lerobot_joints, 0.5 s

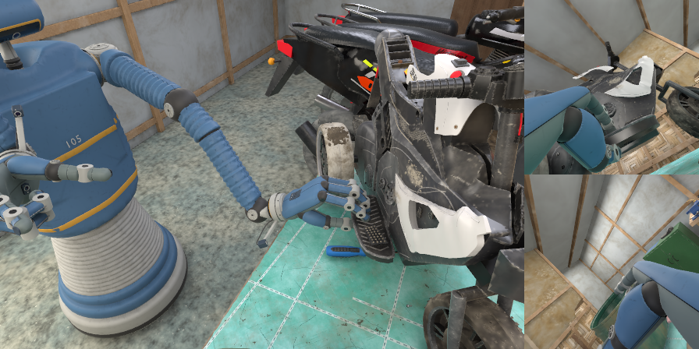R joints 153 1 10 145 30 90 69, 656 -300 443, 97 25 -7, 26 -94 20, 108, tips 27 -18 196, 27 163 199, 11 70 121, -19 64 108. L joints 86 -10 5 42 20 71 -20, 1068 174 128, 93 21 -31, -30 -7 -95, 18, tips 27 -52 197, 36 -95 198, 7 -96 198, -22 -95 193. Torso joints 76. Camera 1188 -488 783, -43 67 -60, 87 48 -8
{"right_j1.pos": 153.1, "right_j2.pos": 1.0, "right_j3.pos": 10.2, "right_j4.pos": 145.0, "right_j5.pos": 29.8, "right_j6.pos": 89.8, "right_j7.pos": 69.3, "right_grip.pos": 70, "right_thumb_x.pos": 26.5, "right_thumb_y.pos": -17.6, "right_thumb_z.pos": 196.3, "right_index_x.pos": 26.9, "right_index_y.pos": 162.9, "right_index_z.pos": 198.8, "right_middle_x.pos": 10.5, "right_middle_y.pos": 69.7, "right_middle_z.pos": 121.3, "right_ring_x.pos": -18.6, "right_ring_y.pos": 64.3, "right_ring_z.pos": 108.5, "left_j1.pos": 85.5, "left_j2.pos": -9.8, "left_j3.pos": 4.9, "left_j4.pos": 42.2, "left_j5.pos": 19.9, "left_j6.pos": 70.7, "left_j7.pos": -20.0, "left_grip.pos": 12, "left_thumb_x.pos": 26.7, "left_thumb_y.pos": -51.7, "left_thumb_z.pos": 197.3, "left_index_x.pos": 36.1, "left_index_y.pos": -95.3, "left_index_z.pos": 197.8, "left_middle_x.pos": 7.2, "left_middle_y.pos": -96.5, "left_middle_z.pos": 198.4, "left_ring_x.pos": -21.8, "left_ring_y.pos": -94.9, "left_ring_z.pos": 192.9, "t1.pos": 76.1}

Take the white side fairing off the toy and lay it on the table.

{"right_j1.pos": 151.7, "right_j2.pos": 4.6, "right_j3.pos": 15.9, "right_j4.pos": 136.7, "right_j5.pos": 33.6, "right_j6.pos": 80.1, "right_j7.pos": 69.1, "right_grip.pos": 49, "right_thumb_x.pos": 26.3, "right_thumb_y.pos": 5.0, "right_thumb_z.pos": 198.3, "right_index_x.pos": 26.5, "right_index_y.pos": 139.7, "right_index_z.pos": 199.7, "right_middle_x.pos": 10.4, "right_middle_y.pos": 69.9, "right_middle_z.pos": 119.7, "right_ring_x.pos": -18.6, "right_ring_y.pos": 64.6, "right_ring_z.pos": 106.8, "left_j1.pos": 91.6, "left_j2.pos": -6.4, "left_j3.pos": 2.3, "left_j4.pos": 56.4, "left_j5.pos": 13.8, "left_j6.pos": 75.5, "left_j7.pos": -10.1, "left_grip.pos": 2, "left_thumb_x.pos": 30.8, "left_thumb_y.pos": -88.7, "left_thumb_z.pos": 183.1, "left_index_x.pos": 35.9, "left_index_y.pos": -78.9, "left_index_z.pos": 191.9, "left_middle_x.pos": 7.6, "left_middle_y.pos": -89.5, "left_middle_z.pos": 195.4, "left_ring_x.pos": -21.7, "left_ring_y.pos": -93.5, "left_ring_z.pos": 192.7, "t1.pos": 76.4}
